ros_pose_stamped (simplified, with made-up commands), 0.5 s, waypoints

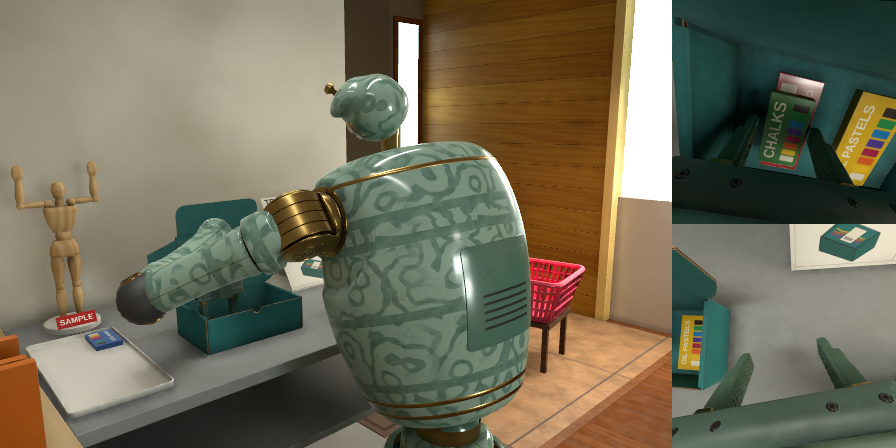R 490 -114 880, 41 10 -91, 24 -97 0, 75. L 502 213 749, 0 -1 -100, -2 -100 1, 58. Base. Camera -623 766 1209, 77 -62 -18, -63 -78 -2
right_pose: {position: {x: 0.4896, y: -0.1135, z: 0.8801}, orientation: {x: -0.969, y: -0.118, z: -0.216, w: 0.026}}
right_gripper: {position: 0.0749}
left_pose: {position: {x: 0.5023, y: 0.2125, z: 0.7493}, orientation: {x: 1.000, y: -0.009, z: 0.002, w: 0.004}}
left_gripper: {position: 0.0579}
base: {forward: 0.0000, left: 0.0000, turn_left: 0.000}

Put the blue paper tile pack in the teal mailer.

right_pose: {position: {x: 0.4895, y: -0.1135, z: 0.8801}, orientation: {x: -0.969, y: -0.118, z: -0.216, w: 0.026}}
left_pose: {position: {x: 0.4999, y: 0.2426, z: 0.8400}, orientation: {x: 0.998, y: -0.070, z: 0.002, w: 0.004}}
base: {forward: 0.0001, left: 0.0002, turn_left: 0.000}
